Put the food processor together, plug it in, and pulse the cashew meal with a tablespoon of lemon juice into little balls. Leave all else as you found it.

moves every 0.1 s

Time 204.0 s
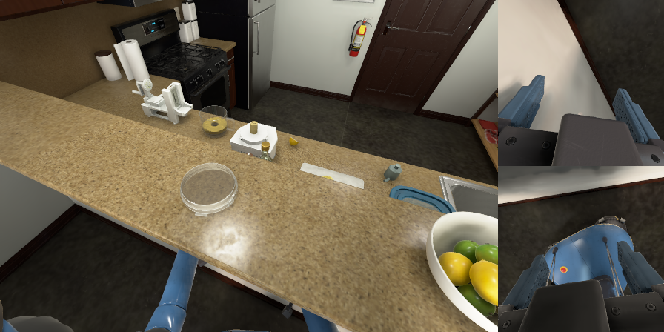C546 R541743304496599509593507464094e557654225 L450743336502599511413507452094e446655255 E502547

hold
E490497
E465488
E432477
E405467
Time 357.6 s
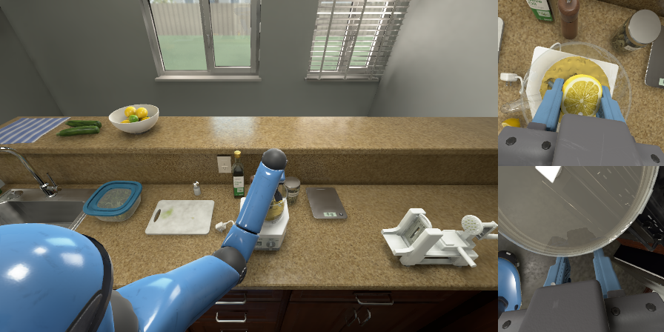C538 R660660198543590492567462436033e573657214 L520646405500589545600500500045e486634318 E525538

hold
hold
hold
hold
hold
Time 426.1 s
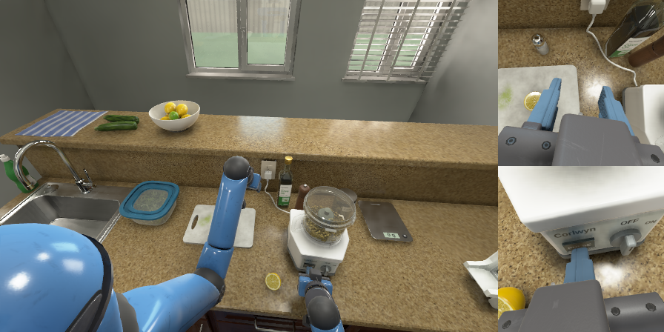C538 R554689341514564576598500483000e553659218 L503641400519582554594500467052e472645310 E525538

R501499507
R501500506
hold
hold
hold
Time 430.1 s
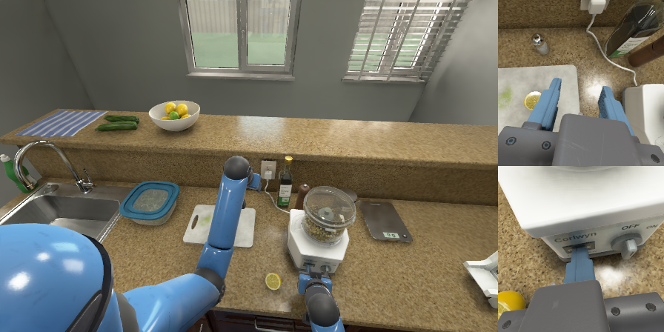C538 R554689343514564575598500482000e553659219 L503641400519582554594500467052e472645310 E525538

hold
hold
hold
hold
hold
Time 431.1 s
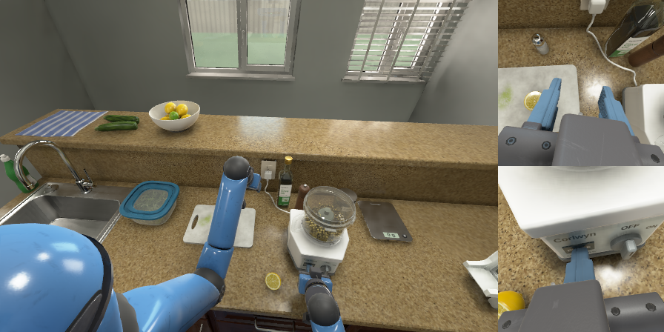C538 R554689343514564575598500482000e553659220 L503641400519582554594500467052e472645310 E525538

R498500495
R499500495
R500500498
R501500504
R501499507
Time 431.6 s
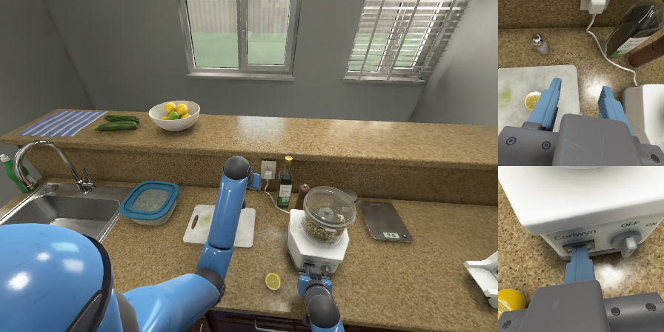C538 R554689343514564576598500483000e553659219 L503641400519582554594500467052e472645310 E525538

R501500505
hold
hold
R500499502
hold
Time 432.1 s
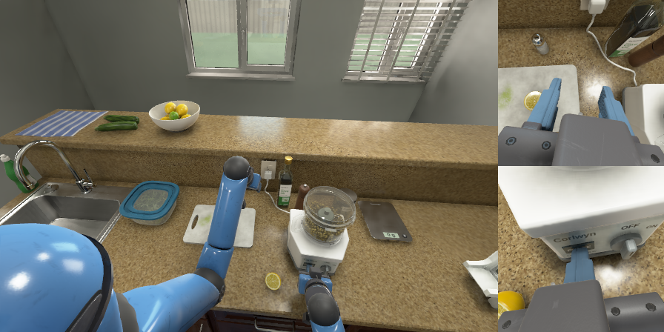C538 R554689343514564575598500482000e553659220 L503641400519582554594500467052e472645310 E525538

hold
hold
hold
hold
hold
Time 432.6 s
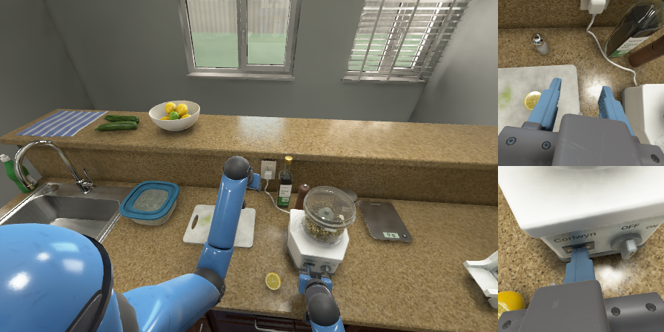C538 R554689343514564575598500482000e553659220 L503641400519582554594500467052e472645310 E525538

R499500498
R499500495
R499500495
R499500498
R500499504
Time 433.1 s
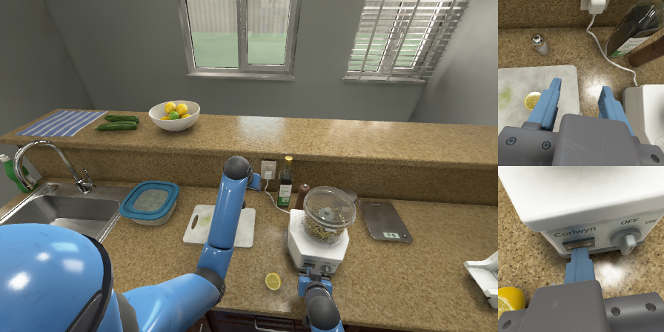C538 R554689341514564576598500483000e553659218 L503641400519582554594500467052e472645310 E525538

R502499507
R502500505
hold
hold
hold
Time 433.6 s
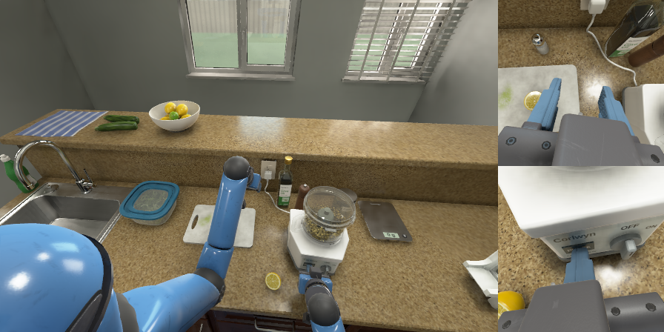C538 R554689343514564575598500482000e553659220 L503641400519582554594500467052e472645310 E525538

hold
hold
hold
hold
hold
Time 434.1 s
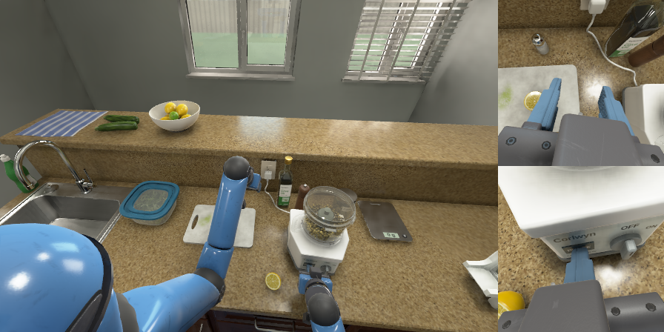C538 R554689343514564575598500482000e553659220 L503641400519582554594500467052e472645310 E525538

hold
R499500498
R498500495
R499500495
R500500498
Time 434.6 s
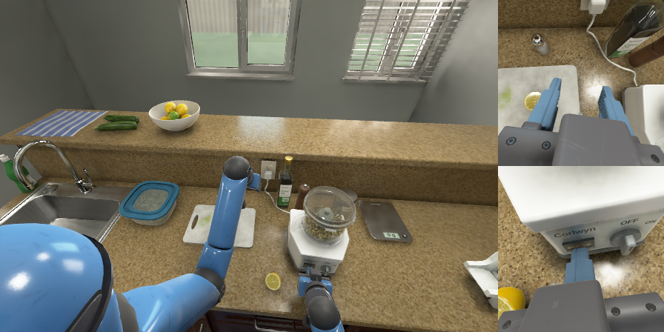C538 R554689341514564575598500483000e553659217 L503641399519582554594500467052e472645310 E525538

R501499504
R501499507
R501500505
hold
hold
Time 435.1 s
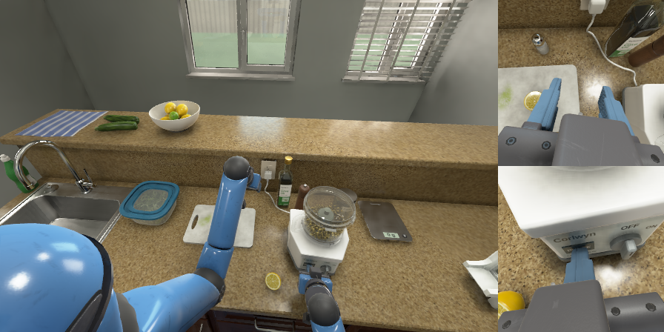C538 R554689343514564575598500482000e553659220 L503641400519582554594500467052e472645310 E525538

hold
hold
hold
hold
hold
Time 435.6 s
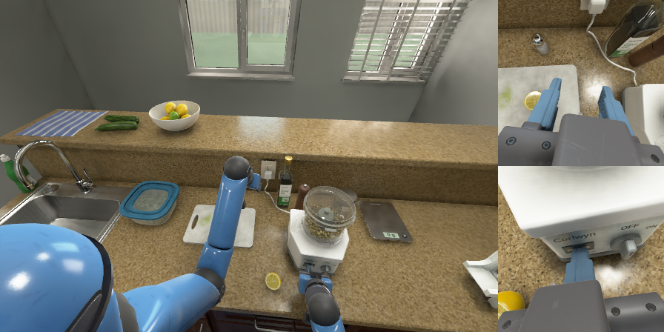C538 R554689343514564575598500482000e553659220 L503641400519582554594500467052e472645310 E525538

hold
hold
R499500498
R498500495
R499500495
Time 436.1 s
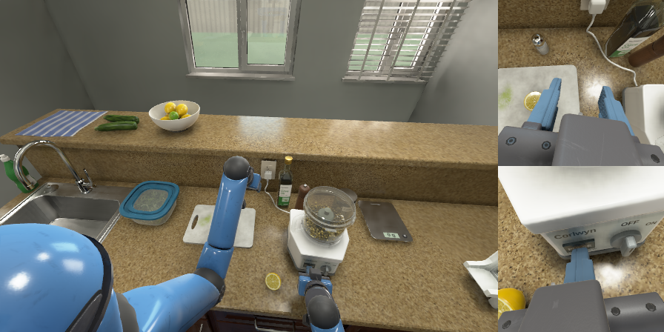C538 R554689341514564576598500483000e553659218 L503641399519582554594500467052e472645310 E525538

hold
hold
R500499500
hold
hold
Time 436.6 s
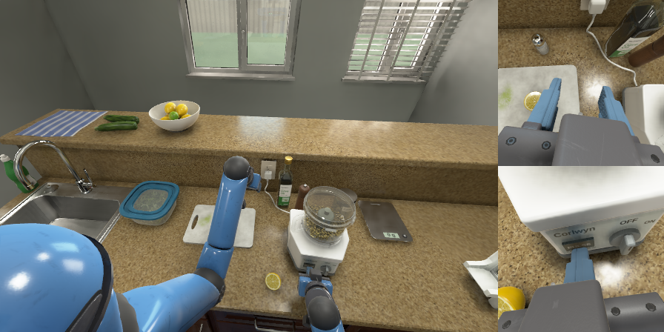C538 R554689341514564576598500483000e553659218 L503641400519582554594500467052e472645310 E525538

hold
hold
hold
hold
hold
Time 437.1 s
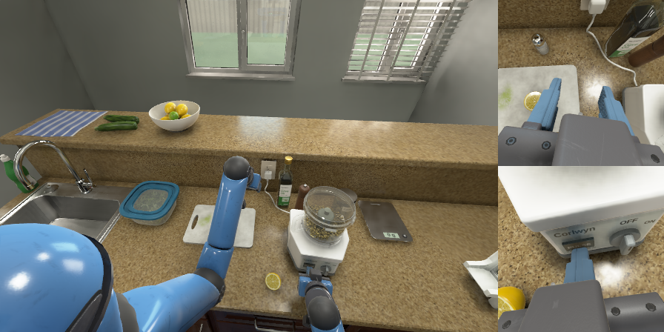C538 R554689341514564576598500483000e553659218 L503641400519582554594500467052e472645310 E525538

hold
hold
hold
hold
hold
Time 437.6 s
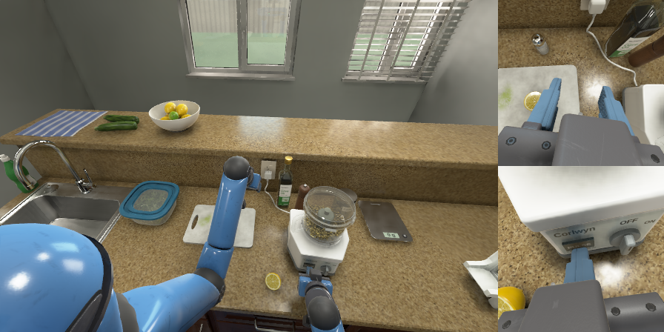C538 R554689341514564576598500483000e553659218 L503641399519582554594500467052e472645310 E525538

R500500504
R501500508
R501500506
hold
hold
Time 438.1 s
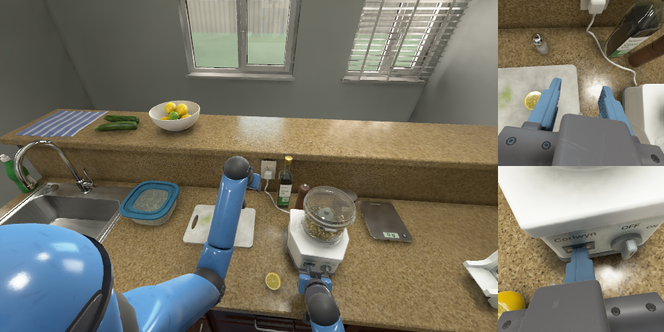C538 R554689343514564575598500482000e553659220 L503641400519582554594500467052e472645310 E525538

hold
hold
hold
hold
hold
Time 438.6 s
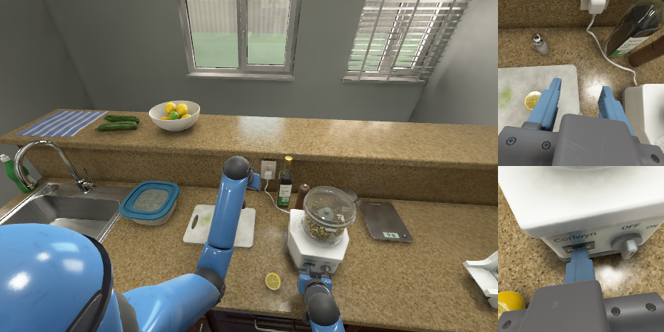C538 R554689343514564575598500482000e553659220 L503641400519582554594500467052e472645310 E525538

hold
R500499502
R499499498
R499500494
hold
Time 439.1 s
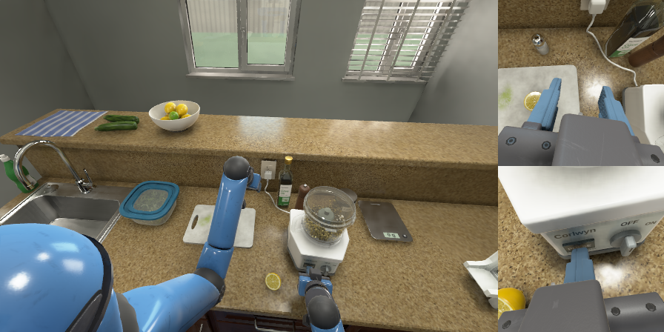C538 R554689341514564575598500483000e553659218 L503641399519582554594500467052e472645310 E525538

R500500498
hold
hold
hold
hold
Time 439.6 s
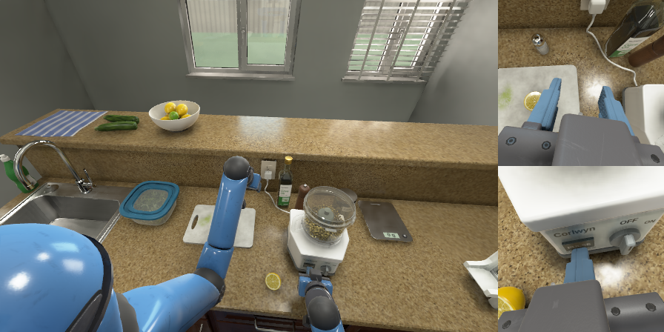C538 R554689341514564576598500483000e553659218 L503641400519582554594500467052e472645310 E525538

hold
hold
hold
hold
hold
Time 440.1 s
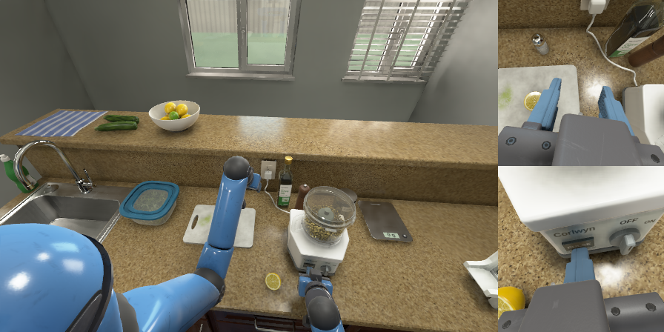C538 R554689341514564576598500483000e553659218 L503641400519582554594500467052e472645310 E525538

hold
hold
hold
hold
hold
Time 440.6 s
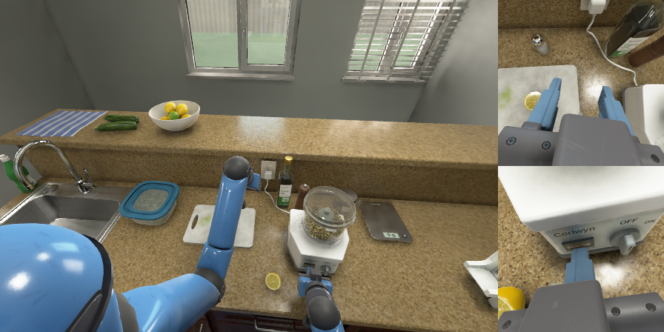C538 R554689341514564576598500483000e553659218 L503641399519582554594500467052e472645310 E525538

hold
hold
hold
R498497491
R496494481500500500540
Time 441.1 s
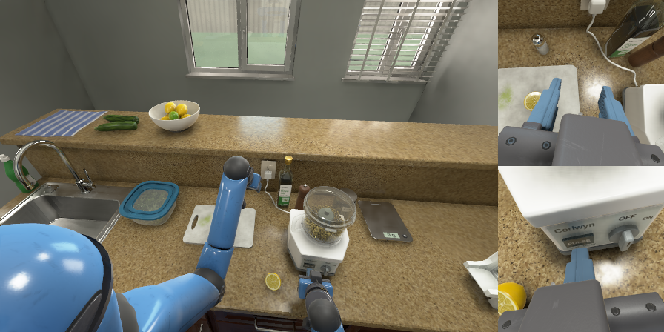C538 R553688338514564576598500483000e554659216 L503641399519582554594500467052e472645310 E525538

R495491475498499500540
R495487474496497501540
R495480475493494501540
R495474477490492500540
R494472479489490500500
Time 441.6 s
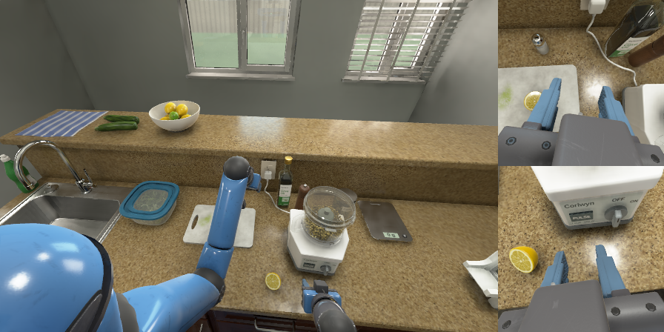C538 R550677325506573568600499493046e554658209 L503641400519582554594500467052e472645310 E525538

R495472481489490501500
R496476483490491501500
R496481486491493500500
R498489492495496500500
hold
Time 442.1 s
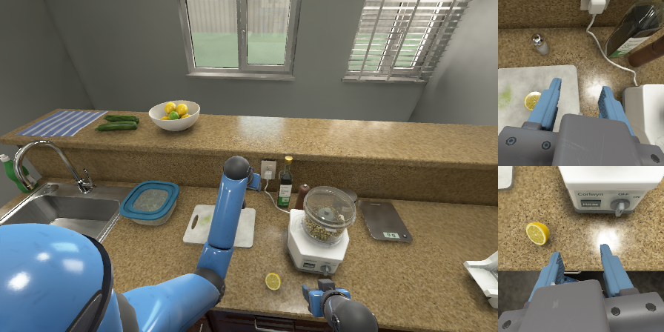C538 R548667317497582558600500505050e554659214 L503641399519582554594500467052e472645310 E525538

hold
hold
hold
hold
hold
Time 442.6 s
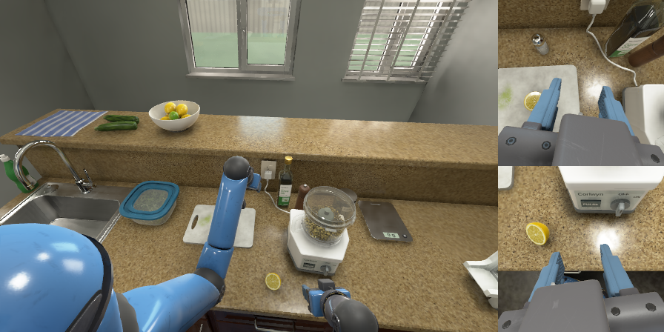C538 R548668317497582557600500505050e554659214 L503641399519582554594500467052e472645310 E525538

hold
hold
hold
hold
hold
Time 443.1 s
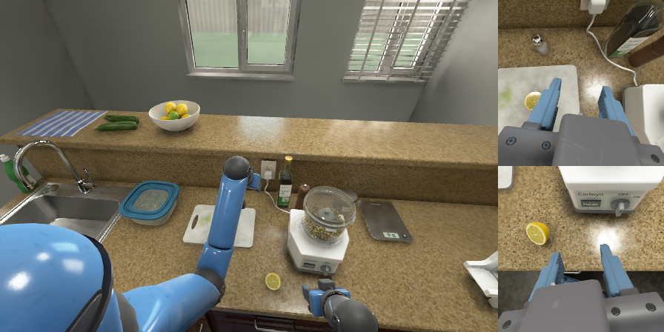C538 R548668317497582557600500505050e554659214 L503641400519582554594500467052e472645310 E525538

hold
hold
hold
hold
hold
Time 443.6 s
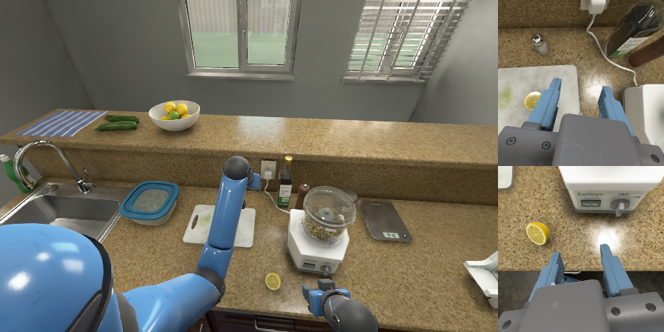C538 R548668318497582557600500505050e554659214 L503641400519582554594500467052e472645310 E525538

done
